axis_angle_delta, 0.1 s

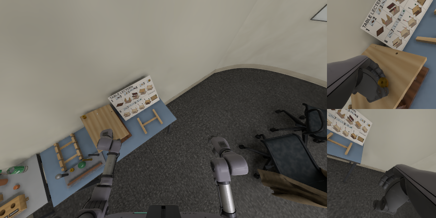R 272 -305 354, -6 -12 -99, 99 8 -7, 40, tips 15 19 124, 23 74 125, 5 74 125, -11 40 66, -27 38 59. L 353 417 186, -17 20 -97, -94 -34 9, 22, tips 15 -28 124, 22 -66 125, 5 -64 125, -12 -41 57, -27 -39 53. Base. Head 0 67. Camera 218 0 1074, 39 0 -92, 0 -100 0

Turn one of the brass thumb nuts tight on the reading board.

right position: 0.0 0.0 0.0; rotation: -0.99 -0.13 -0.07 0.1; gripper: 4.0; thumb: 0.0 0.0 0.0; index: 0.0 0.0 0.0; middle: 0.0 0.0 0.0; ring: 0.0 0.0 0.0; little: 0.0 0.0 0.0
left position: -0.2 0.0 -0.3; rotation: -0.17 0.21 -0.96 29.1; gripper: 0.7; thumb: 0.1 -2.0 -0.7; index: -0.1 1.2 -0.3; middle: 0.0 0.8 -0.3; ring: 0.0 -0.1 -0.1; little: 0.0 -0.1 -0.1
base: 0.0 0.0 0.0
head: 0.1 0.0
